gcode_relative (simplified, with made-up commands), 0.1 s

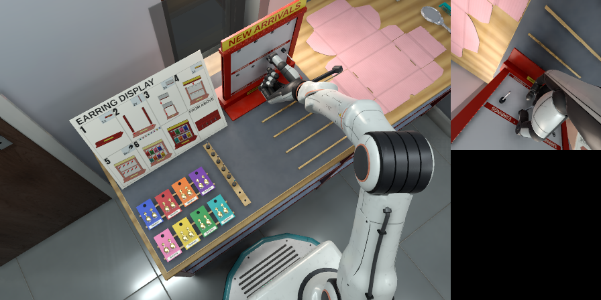R 750 -306 137, 100 0 -4, -4 -1 -100, 18, tips 24 40 153, 24 97 156, 9 62 106, -14 58 94, -30 55 84. Base. Camera 259 200 1096, 30 -20 -93, -56 -83 0

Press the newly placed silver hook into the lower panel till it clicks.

G91 G1 X-2.8 Y-0.3 Z4.0 A0.0 B0.0 C0.0 S0.4
M100 (thumb) 0.1 -1.6 0.5
M100 (base) 0.3 0.0 0.0
